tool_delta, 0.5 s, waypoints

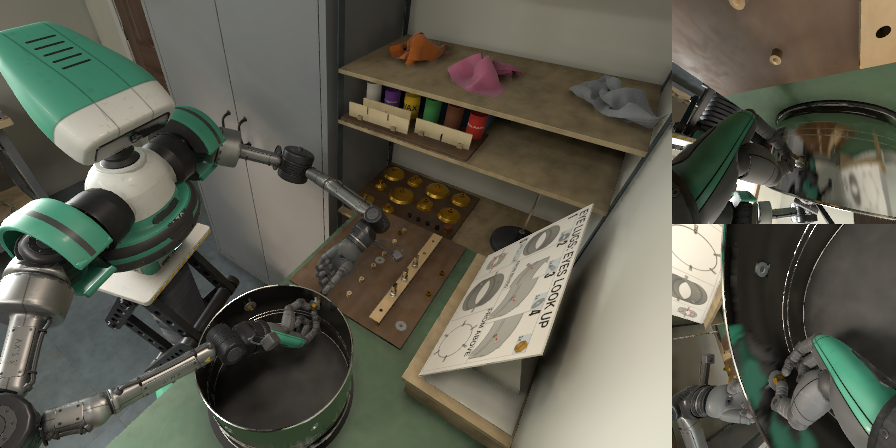R -54 722 497, 47 1 88, 52 81 -29, 3, tips 19 34 106, 19 58 109, 6 45 63, -10 43 56, -22 42 51. L -27 719 540, -48 0 -87, 47 -84 -26, 0, tips 16 -38 124, 17 -53 125, 6 -45 63, -10 -43 56, -22 -42 51. Base. Camera 833, 0 68 73, 100 0 0

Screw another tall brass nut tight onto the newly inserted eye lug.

R501499501500500500504t500497500i500502500m500500500r500500500l501500500 L500500501500500500500t504486495i501513495m500500501r500500500l501500500 B500500500
